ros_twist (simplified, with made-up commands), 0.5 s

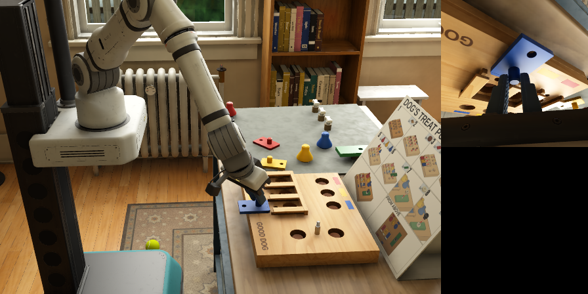R 481 -359 72, 37 34 -87, -68 73 0, 15. Base. Camera 364 -1428 751, 2 89 -45, 100 -2 0

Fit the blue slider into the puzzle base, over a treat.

twist: {linear: {x: 0.020, y: 0.001, z: -0.002}, angular: {x: 0.00, y: 0.00, z: 0.00}}
gripper: {position: 0.000}
cmd_vel: {linear: {x: 0.000, y: 0.000}, angular: {z: 0.000}}
